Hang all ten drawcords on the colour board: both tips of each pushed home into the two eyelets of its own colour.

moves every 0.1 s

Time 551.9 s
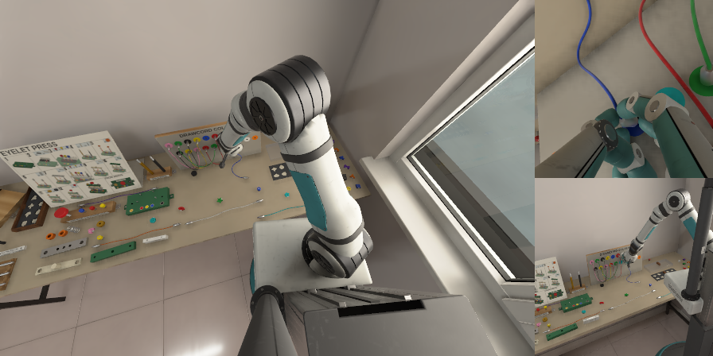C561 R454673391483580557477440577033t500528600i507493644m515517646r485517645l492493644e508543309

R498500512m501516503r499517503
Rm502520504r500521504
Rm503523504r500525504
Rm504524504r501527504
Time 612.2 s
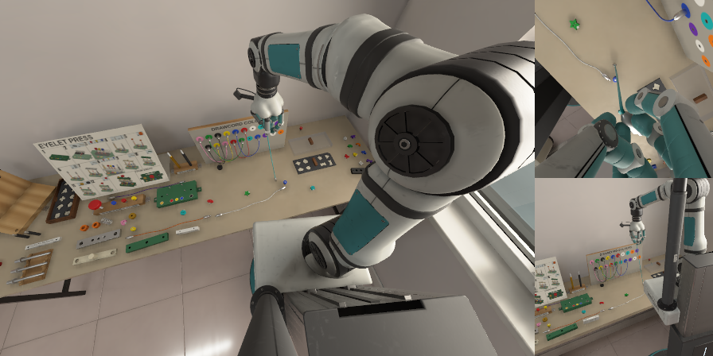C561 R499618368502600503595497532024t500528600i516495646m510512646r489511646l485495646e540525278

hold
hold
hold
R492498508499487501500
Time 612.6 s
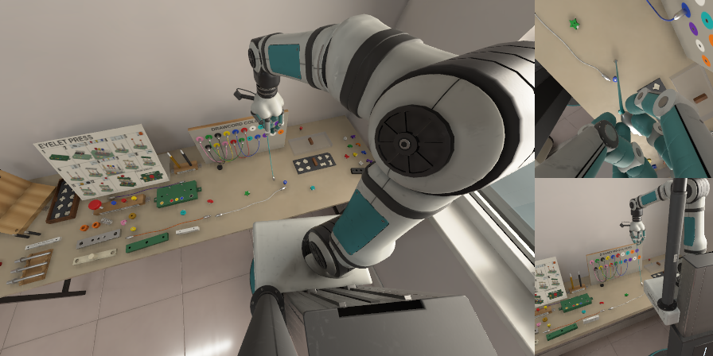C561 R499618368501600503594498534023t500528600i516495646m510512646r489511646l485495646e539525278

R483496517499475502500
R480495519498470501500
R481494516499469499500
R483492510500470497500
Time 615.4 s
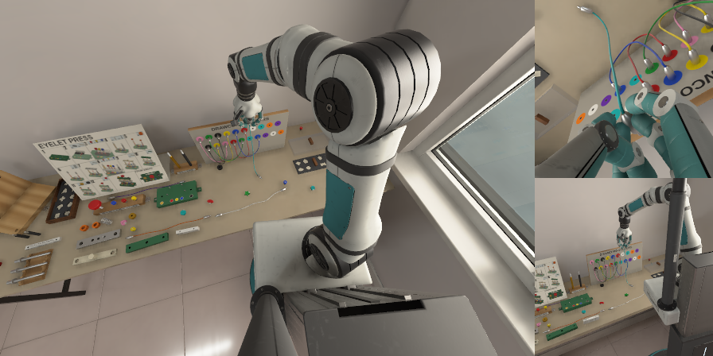C561 R480632389497599514475486596023t500528600i516495646m510512646r489511646l485495646e529531295

R498502518495496499500
R500500508
R501499502500499500500
hold
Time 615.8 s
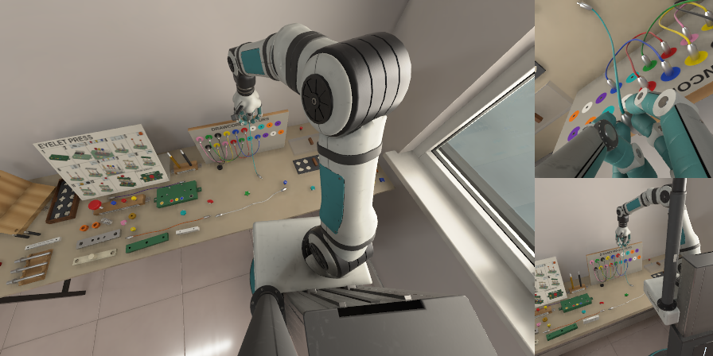C561 R479632392497599510472489595024t500528600i516495646m510512646r489511646l485495646e526534302

hold
hold
hold
hold
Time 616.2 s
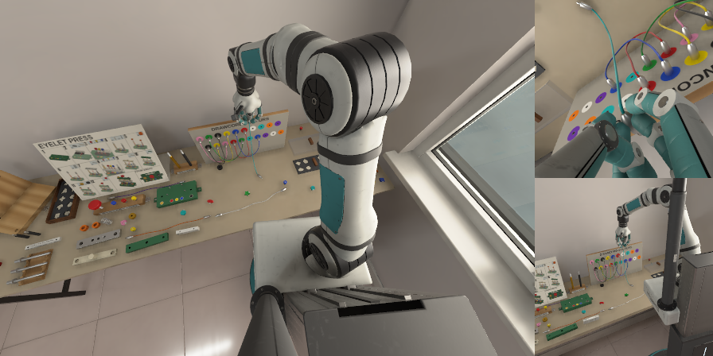C561 R479632392497599511472489595023t500528600i516495646m510512646r489511646l485495646e526534302

hold
R499500508498500500500
R496503518495500499500
R495508521495500499500
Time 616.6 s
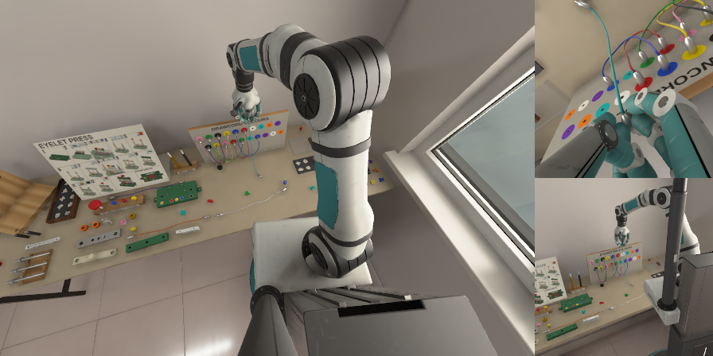C561 R478634398498600506472494596024t500528600i516495646m510512646r489511646l485495646e524537307

R496510518496500499500
R499509510
R500508503
R501504499
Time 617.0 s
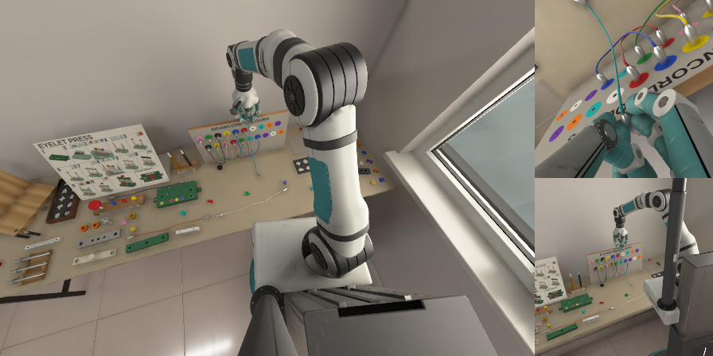C561 R477638401499600503472497596023t500528600i516495646m510512646r489511646l485495646e521541313

hold
hold
hold
hold
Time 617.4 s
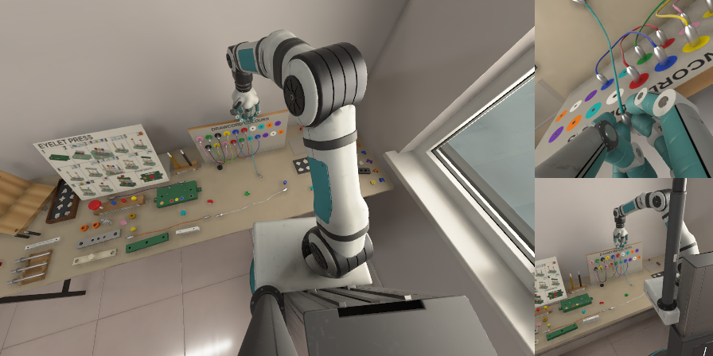C561 R477638402499600503472496596024t500528600i516495646m510512646r489511646l485495646e521541313

Rm506508500r494508500
hold
Rm506508499r494508499
Rm506508500r494508500
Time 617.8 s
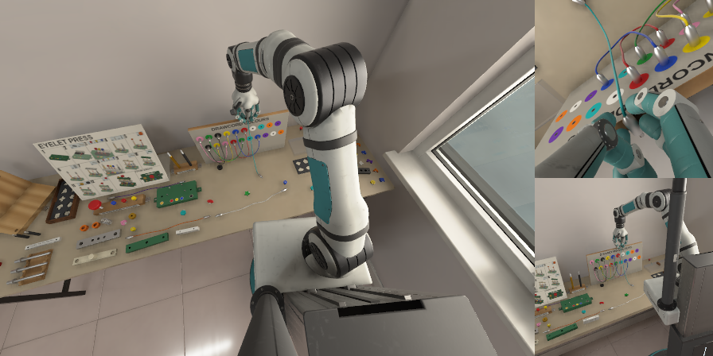C561 R477638401499600503472496596036t500528600i516495646m515519646r484519646l485495646e521541313

Rm502504500r499504500
Rm500501501r501502501
hold
hold
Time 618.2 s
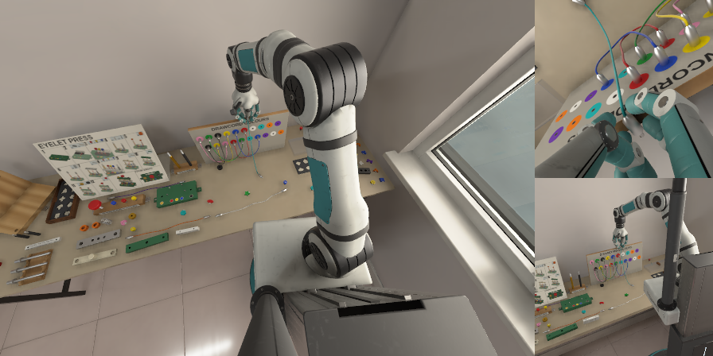C561 R477638401499600503472496596039t500528600i516495646m516522646r483522646l485495646e521541313

Rr501499500
hold
hold
hold
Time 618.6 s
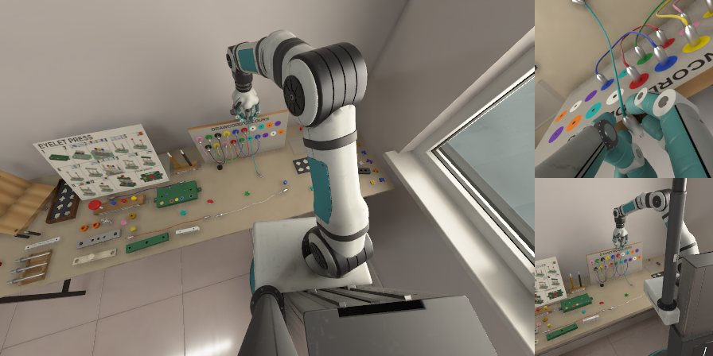C561 R477638401499600503472496596038t500528600i516495646m516521646r484521646l485495646e521541313

hold
hold
hold
hold
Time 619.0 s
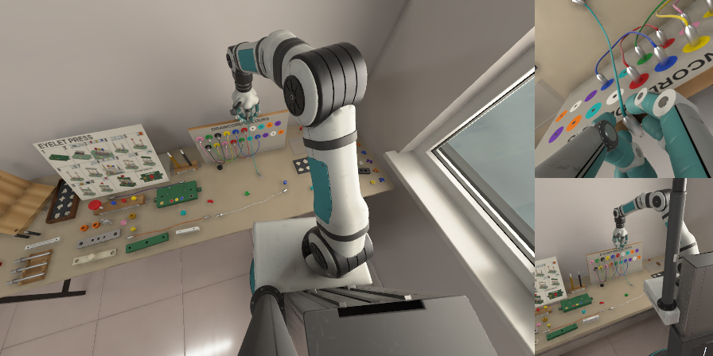C561 R477638401499600503472496596038t500528600i516495646m516521646r484521646l485495646e521541313

R501500498503501501500
R501500498506501502500
R502500497508501502500
R502501498510502502500
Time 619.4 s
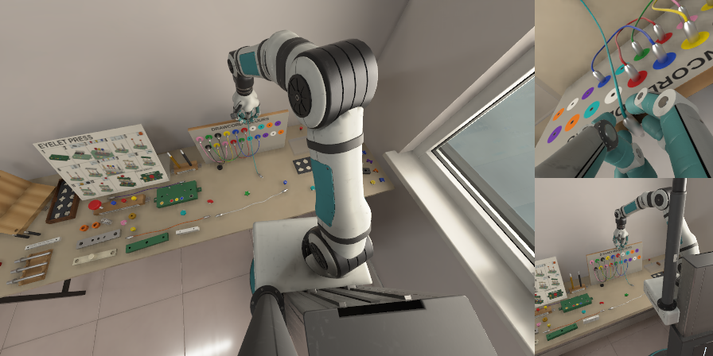C561 R477639401497599513474487596038t500528600i516495646m516521646r484521646l485495646e523539310

R501501498510502503500
R501501498509502503500
R502501498509502502500
R501501498508502501500
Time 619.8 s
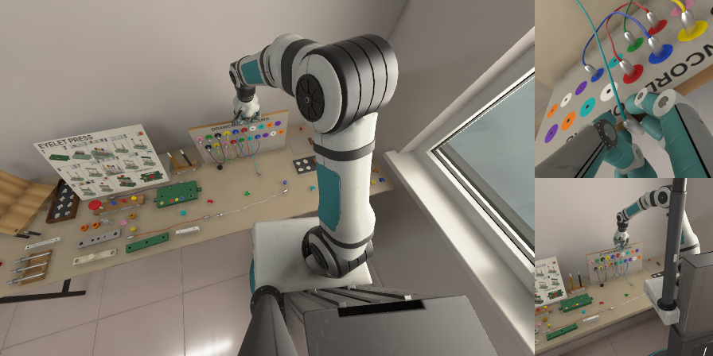C561 R477640401494596526478473594038t500528600i516495646m516521646r484521646l485495646e525535304

R501500498505501501500
R501499499
hold
hold
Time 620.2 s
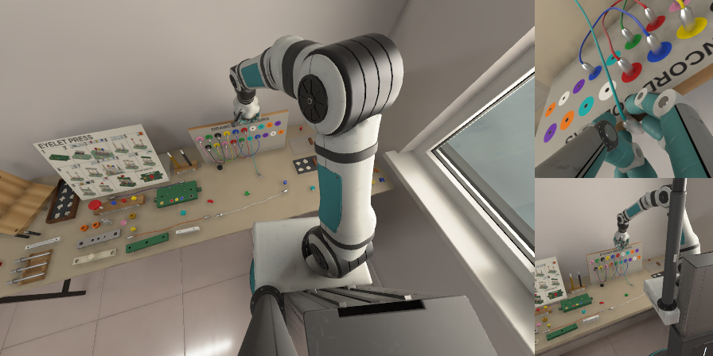C561 R477640401493595529478470593038t500528600i516495646m516521646r484521646l485495646e525535303

hold
hold
Ri485505493m496495500r504495500l515505493
hold
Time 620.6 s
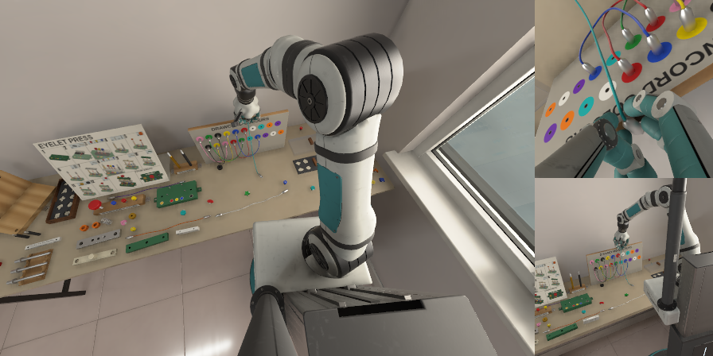C561 R477640401493595529478470593035t500528600i509497644m515520647r486519646l491497644e525535303

Ri486505493l515505493
Ri487504493l514504492
Ri485503492m497497499r502498500l515503491
Rm495495499r503497500
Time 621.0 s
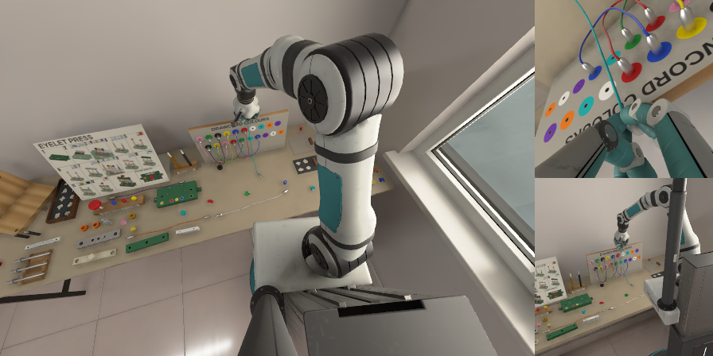C561 R477640401493595529478470593031t500528600i506500643m513517647r487517647l494501643e525535303

Ri487502493m494494499r504497500
Ri488502492m493494498r505497499
Rm493495496
hold
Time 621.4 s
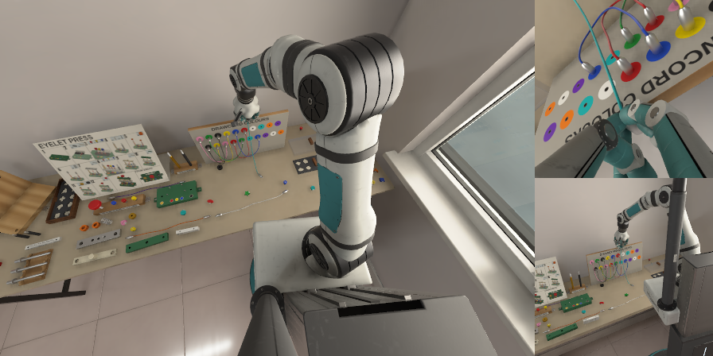C561 R477639402493595529479470593029t500528600i505500644m512516648r487516648l494500644e525534303

hold
Rm500502498r501501498
Rm500503498r501503498
Rm499503498r501504498
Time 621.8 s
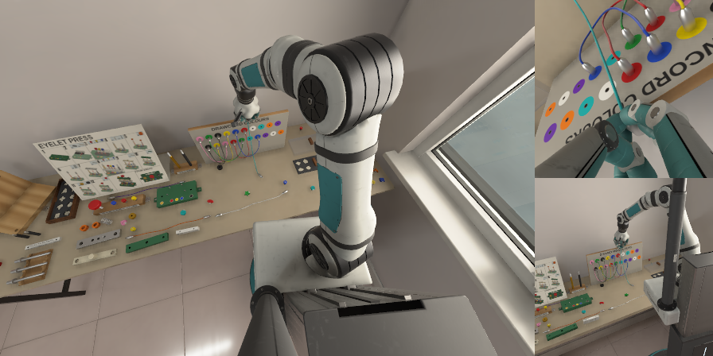C561 R477640401493595529478470593032t500528600i505501643m513517646r487517646l494501644e525534303

R502496497m497502498r502503498
R503490493501500500500m496500499r503501498
R506489483504499501500m496498501r503498500
R509492470507498502500
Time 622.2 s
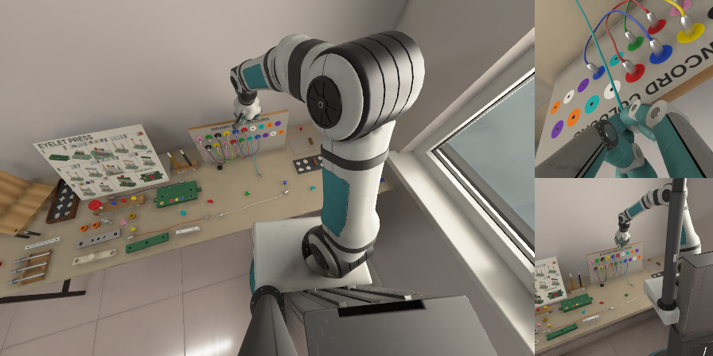C561 R478637396492594533478466591032t500528600i505501643m512518646r488519646l494501644e527532298

R511498462508497502500
R512505460509497501500
R508517469508497498500m501498499r500498500
R503531482505498495500m501497499r500496501
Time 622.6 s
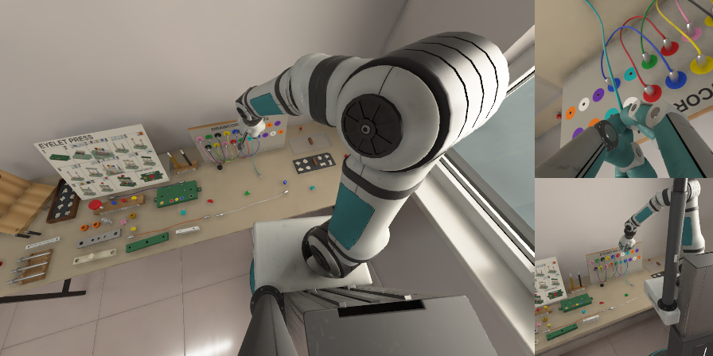C561 R482642383491589544473455585031t500528600i505501643m512517647r488517647l494501644e533527285

R499540494503500493500m501496498r500495501
R498543499503500492500r501496500
R498542501502500492500m499500500r501500499
R499541503502500493500r501502498
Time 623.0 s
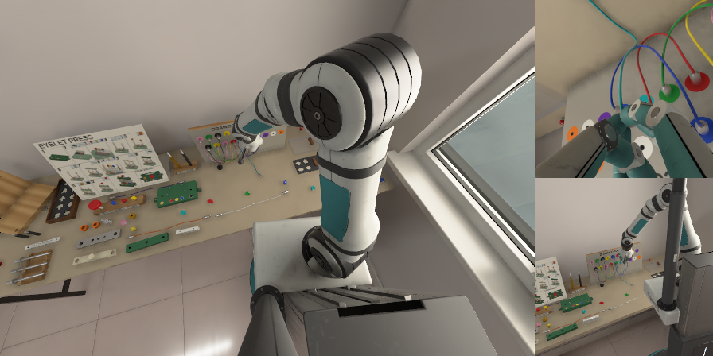C561 R481661382502588547468456584029t500528600i505501643m513515646r488515647l494501643e524531294

R499537509502500495500m499502501r501505498
R499530516501500497500m498502501r501505498
R500520519m498503501r501503499
R499511517m499501500r500499501
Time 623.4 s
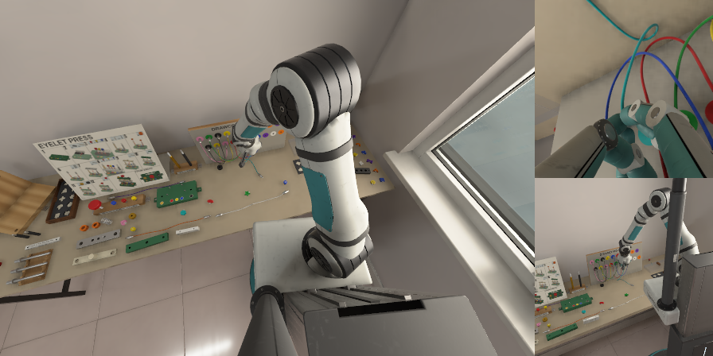C561 R480673389505588548466456583031t500528600i505501643m511518647r489519645l494501643e516539306

R499504511
R500500504m501498499r499498501
hold
R501498499
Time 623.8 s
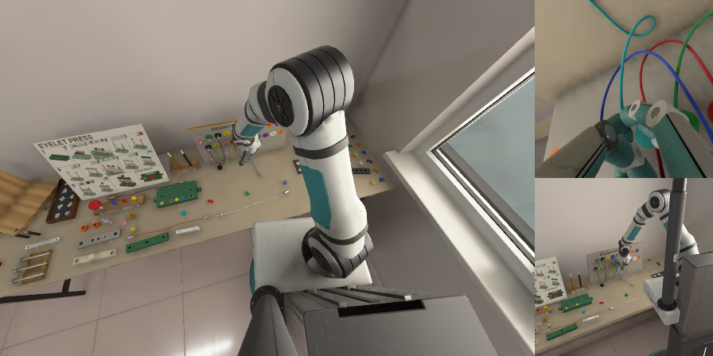C561 R480674391505588548466456583030t500528600i505501643m512516647r488517646l494501643e515540308

Rr500499500
hold
hold
hold
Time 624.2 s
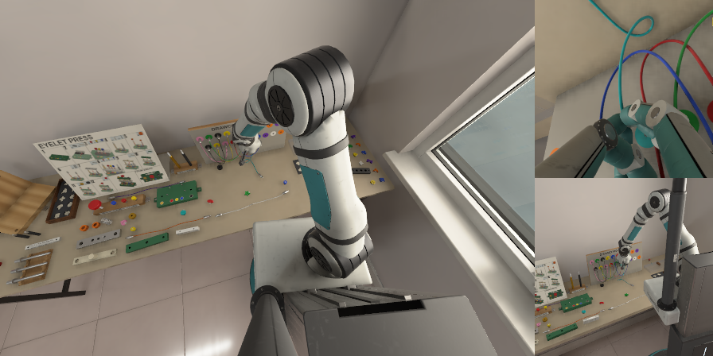C561 R480674391505588548466456583030t500528600i505501643m512516647r488517646l494501643e515540308

Rm499500500
hold
hold
hold
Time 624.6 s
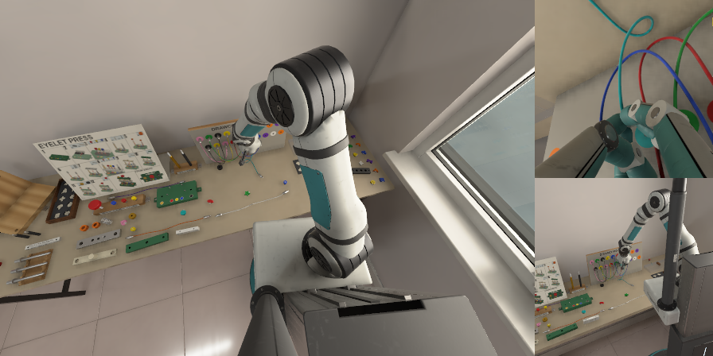C561 R480674391505588548466456583030t500528600i505501643m512516647r488517646l494501643e515540308

hold
hold
hold
Rm499500500
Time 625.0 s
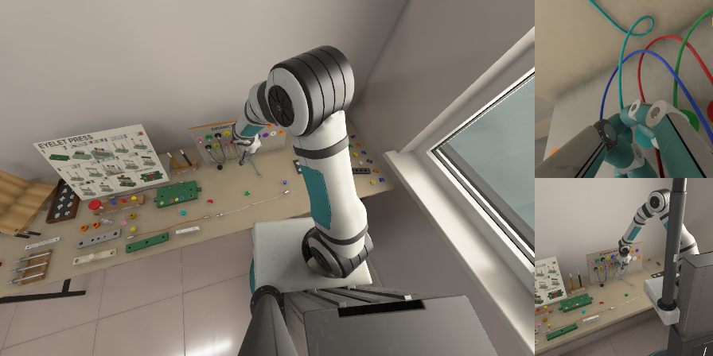C561 R480674391505588548466456583030t500528600i505501643m512516647r488517646l494501643e515540308

hold
hold
hold
Rm499500499
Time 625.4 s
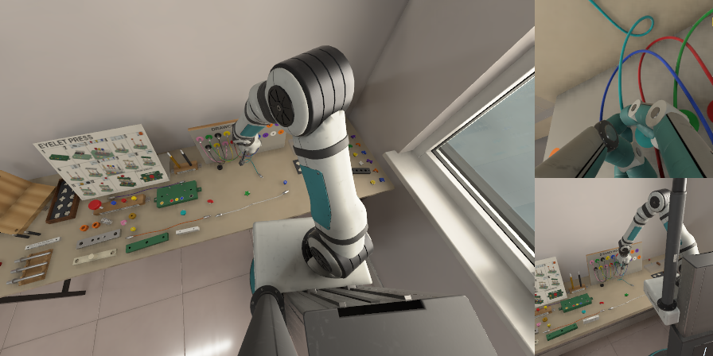C561 R480674391505588548466456583030t500528600i505501643m512517647r488517646l494501643e515540308

hold
R501498497501500500500
R502494490
R503488482
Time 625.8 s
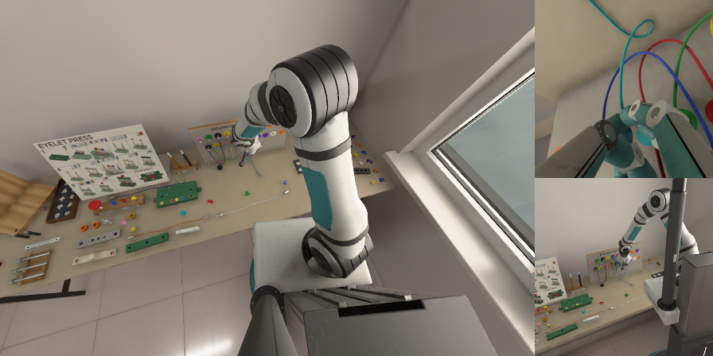C561 R480672389505587549466456583030t500528600i505501643m512517646r488517646l494501643e516539306

R503477479500500501500m500499501
R503468482500500502500
R503462491499500504500
R503459499498500506500
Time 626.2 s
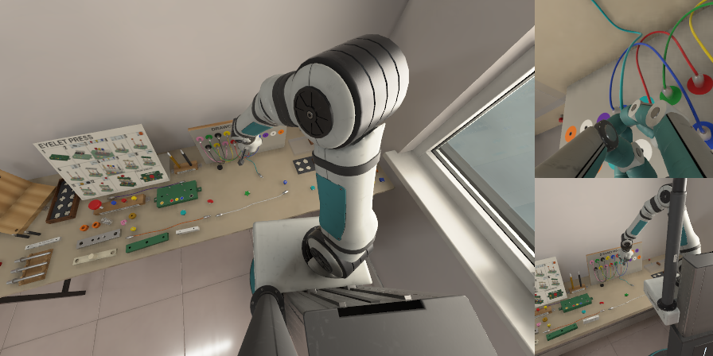C561 R481658383501588548468455583030t500528600i505501643m512516647r488516646l494501643e523532296

R503458503498500507500m500500499
R502458504498500507500
R502458505498500507500m500501498
R501460508497500507500m500501499
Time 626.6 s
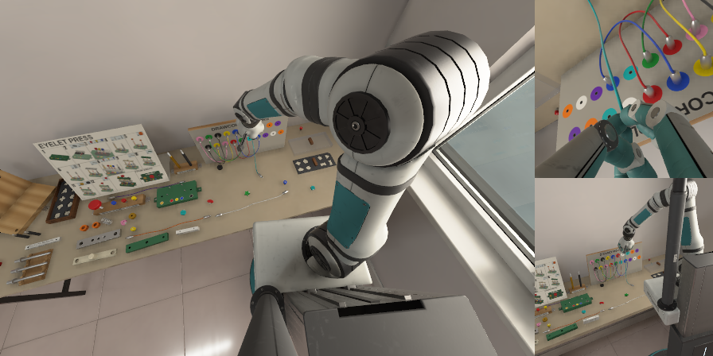C561 R481640385492589545473454585030t500528600i505501643m512516646r488516646l494501643e532528287

R498467517497500505500m500500501
R495477527496500503500m500500501
R492490534495500501500
R492501533495500499500
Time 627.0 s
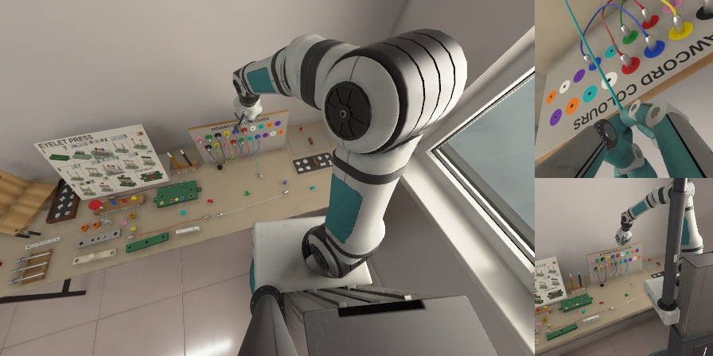C561 R478632397489591539475459588030t500528600i505501643m512517647r488516646l494501643e531529291

R495511521493500498500
R499516508492500498500
R501514501494500498500
R502509498496500499500
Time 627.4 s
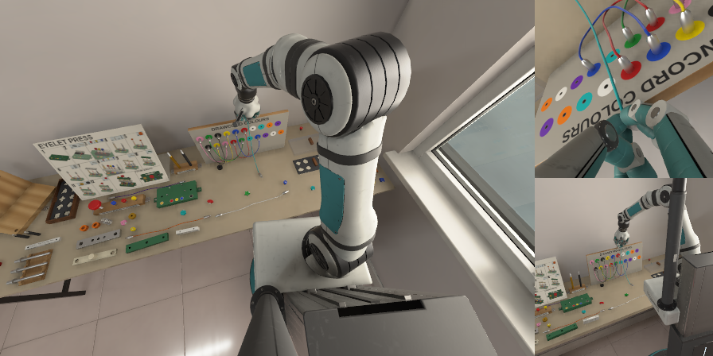C561 R477639401492595530473469591030t500528600i505501643m512517647r488516646l494501643e526534301

hold
R501501499m499499500
Rm498499500r502500501
Rm497498500
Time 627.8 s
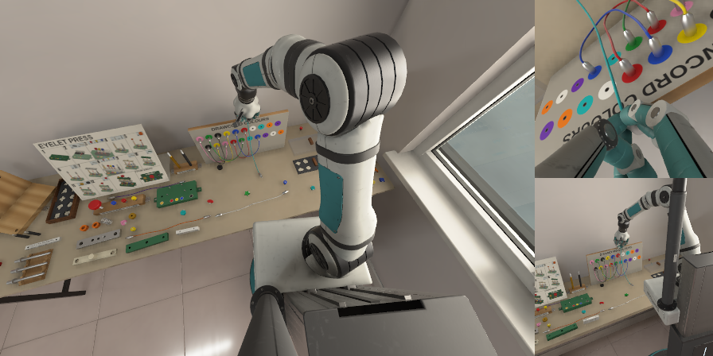C561 R477639401492595529473470592031t500528600i505501643m513517647r487517647l494501643e526534302

Rm497498499r503500500
Ri493500496m498500499r501502500l509499495
Ri510495503m502505499r498507500l490494503
Rm505508499r496510500
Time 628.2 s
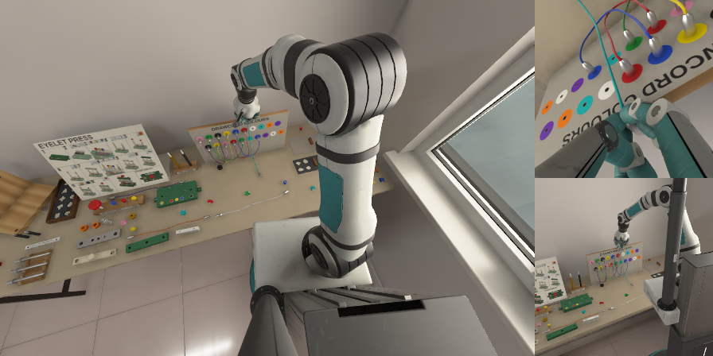C561 R477639401492595529473470592034t500528600i508498644m513518646r487520648l492498644e526534302

Rm505509499r495510500
Rm503504501r497502500
Ri502499501m500499501r500497500
hold
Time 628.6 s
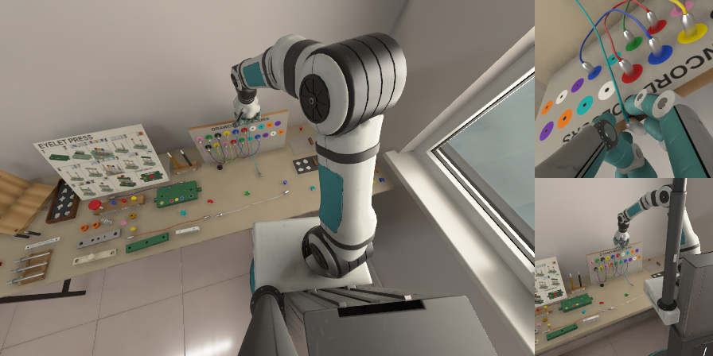C561 R477639401492595529473470592041t500528600i515496647m516523647r483524648l484495646e526534302

Rr501497499
hold
hold
hold
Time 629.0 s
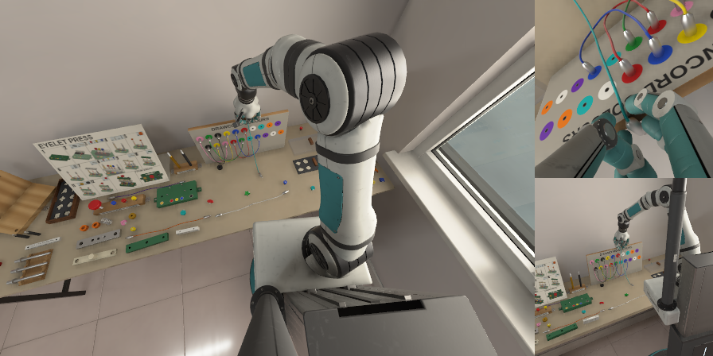C561 R477639401492595529473470592038t500528600i515495647m516522647r484522647l484495646e526534302

R501499499499500499500
R501498500495500498500
R501497501491500498500
R501496502489500497500
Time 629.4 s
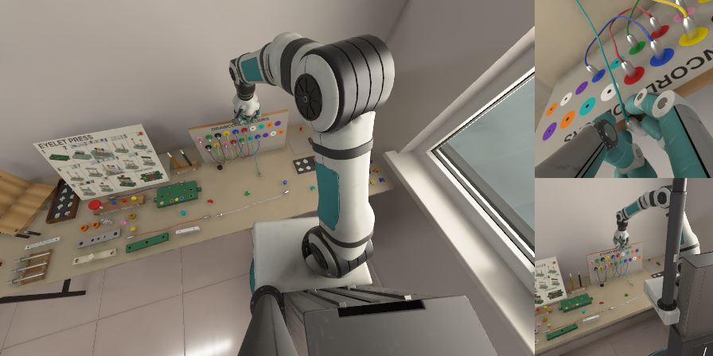C561 R477639401495598519473480594038t500528600i515495647m516522647r484522647l484495646e524536305

R501496502489500497500
R500496502489500497500
R500497501490500498500
R501498500494500499500
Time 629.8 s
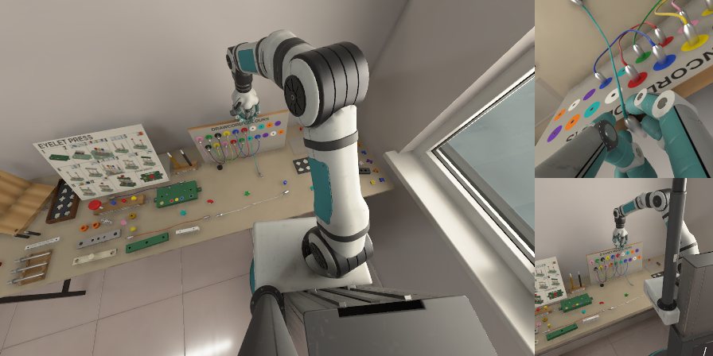C561 R477638402499600504472496596038t500528600i515495647m516522647r484522647l484495646e521541313

hold
R501499499
hold
hold
hold
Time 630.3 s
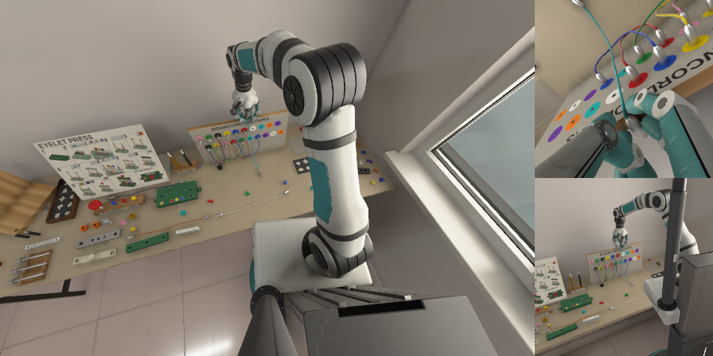C561 R477638402499600504472496596038t500528600i515495647m516522647r484522647l484495646e521542314

R500500500
hold
R501499500
hold
hold
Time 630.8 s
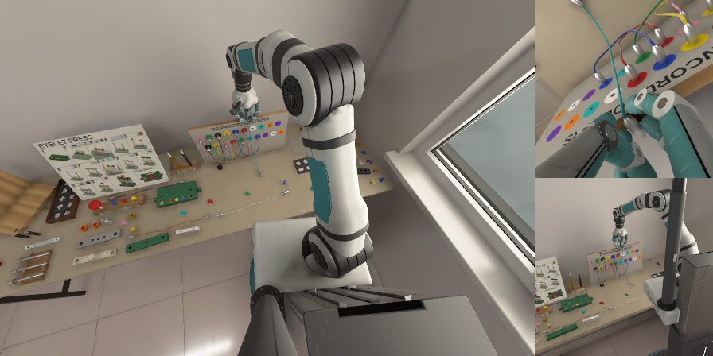C561 R476638402499600504472496596038t500528600i515495647m516522647r484522647l484495646e521542314

Rm494491500r506492500
hold
hold
Rm495495498r505494499
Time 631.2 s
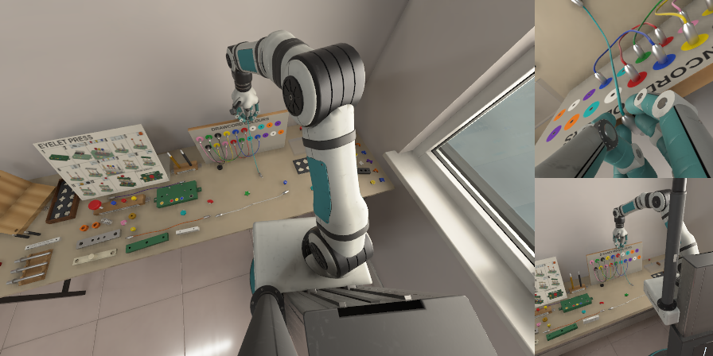C561 R476638402499600504472496596028t500528600i515495647m512514648r488515647l484495646e521542314

Rm493495497r507493498
Rm491495496r510493497
Rm490495495r511494496
Rm488497495r513497495
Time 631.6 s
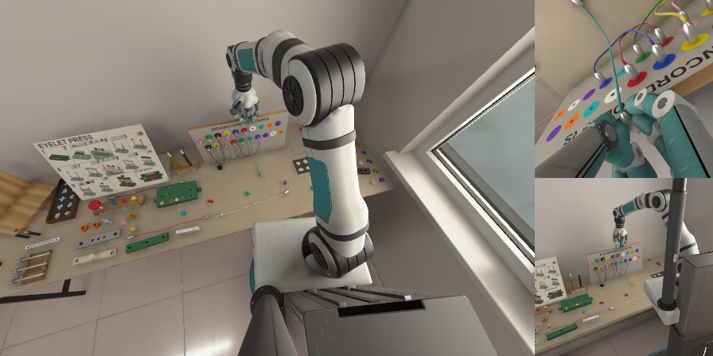C561 R476638402499600504472496596023t500528600i515495647m511511647r489510648l484495646e521542314

Rm487499495r513500494
hold
hold
hold
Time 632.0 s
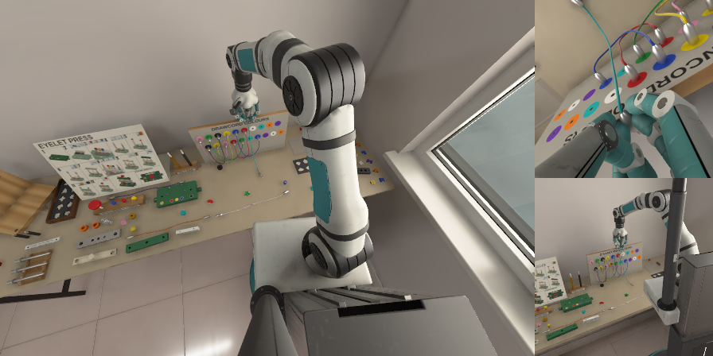C561 R476638402499600504472496596023t500528600i515495647m511511646r489511646l484495646e521542314

R502498498
R502497497
R502498497
hold
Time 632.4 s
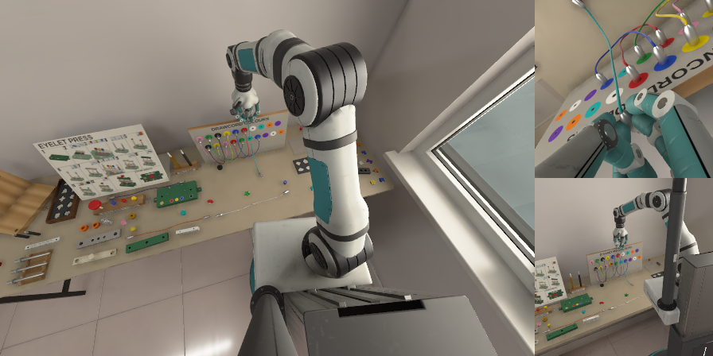C561 R477638402499600504472496596023t500528600i515495647m511511646r489511646l484495646e521541313

hold
hold
Rm506508500r494508500
hold
Rm506508499r494508499
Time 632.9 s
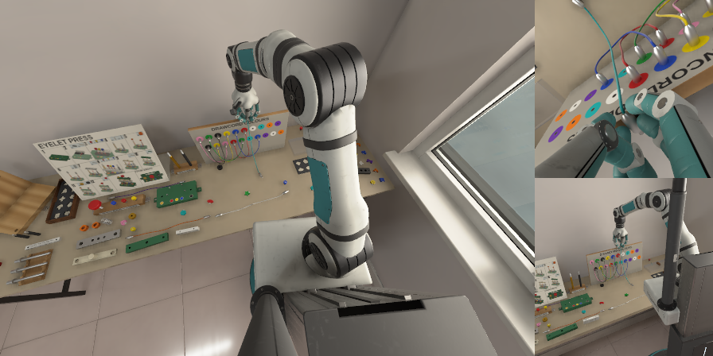C561 R477638402499600504472496596033t500528600i515495647m515517646r485517646l484495646e521541313

Rm506508500r494508500
Rm502504501r498504501
Rm499501501r501502501
hold
